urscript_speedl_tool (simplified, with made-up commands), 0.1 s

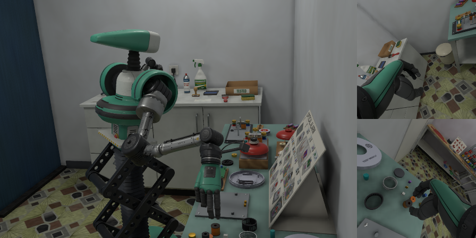R 72 571 974, 1 100 1, -21 1 -98, 33, tips 15 23 124, 24 71 125, 7 71 125, -10 40 66, -22 39 59. L -83 455 2197, 0 100 1, -90 0 -43, 30, tips 15 -24 125, 24 -69 126, 6 -69 125, -10 -41 66, -21 -39 59. Base. Camera 648, -2 28 96, 100 7 0

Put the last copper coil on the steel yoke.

right: speedl(in_tool([-0.001, 0.002, 0.016, -0.09, -0.01, 0.08]), a=5)
right: rq_move(168)
right: set_thumb([0.000, 0.000, 0.000])
right: set_index([0.000, 0.000, 0.000])
right: set_middle([0.000, 0.000, 0.000])
right: set_ring([0.000, 0.000, 0.000])
right: set_little([0.000, 0.000, 0.000])
left: speedl(in_tool([0.000, 0.000, 0.000, 0.00, 0.00, 0.00]), a=5)
left: rq_move(175)
left: set_thumb([0.000, 0.000, 0.000])
left: set_index([0.000, 0.000, 0.000])
left: set_middle([0.000, 0.000, 0.000])
left: set_ring([0.000, 0.000, 0.000])
left: set_little([0.000, 0.000, 0.000])
set_base([0.000, 0.000, 0.00])
